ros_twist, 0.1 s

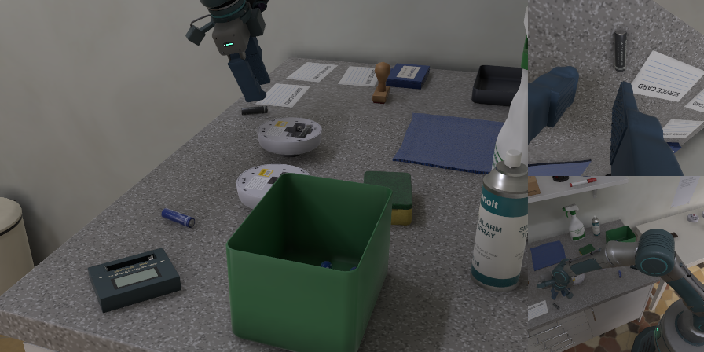R 725 129 74, 39 15 -91, 51 79 35, 36. Camera 306 -896 443, 34 82 -45, 92 -39 -3

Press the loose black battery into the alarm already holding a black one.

twist: {linear: {x: 0.006, y: 0.066, z: -0.045}, angular: {x: 0.01, y: 0.27, z: 0.82}}
gripper: {position: 0.036}
